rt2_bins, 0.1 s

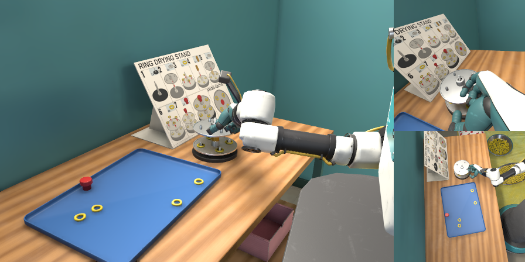R 447 -470 125, 74 -6 -67, -5 -100 3, 16, tips 16 24 106, 17 67 107, 6 44 74, -10 41 66, -21 40 59. Base. Camera 137 380 502, 36 -85 -39, -92 -39 0

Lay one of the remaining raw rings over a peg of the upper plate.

0 127 132 126 128 136 130 209 128 128 128 128 128 128 128 128 128 128 128 128 128 128 128 128 128 128
